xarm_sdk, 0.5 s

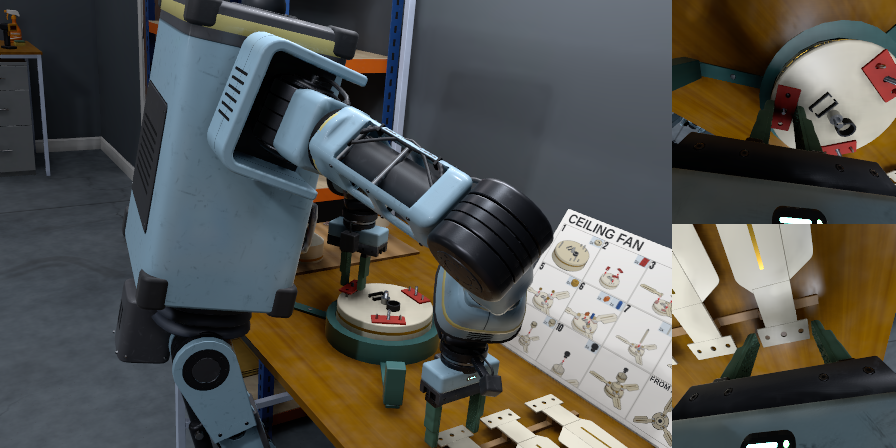R 252 -358 29, 1 0 -100, -98 -18 0, 71. L 242 48 98, -2 -1 -100, 65 -76 -1, 27. Base. Camera -259 -1112 668, 34 88 -34, 94 -34 6
right.set_servo_cartesian([251.6, -357.7, 29.3, -179.7, -0.3, -79.6])
right.set_gripper_position(546)
left.set_servo_cartesian([241.8, 48.3, 98.1, -179.5, 1.3, 40.2])
left.set_gripper_position(206)
base.move(0.0, 0.0, 0.0)

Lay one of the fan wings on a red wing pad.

right.set_servo_cartesian([252.1, -357.6, 29.5, -179.8, -0.3, -79.4])
right.set_gripper_position(386)
left.set_servo_cartesian([241.7, 48.3, 85.3, -179.6, 1.3, 40.2])
left.set_gripper_position(113)
base.move(-0.2, -0.1, 0.0)
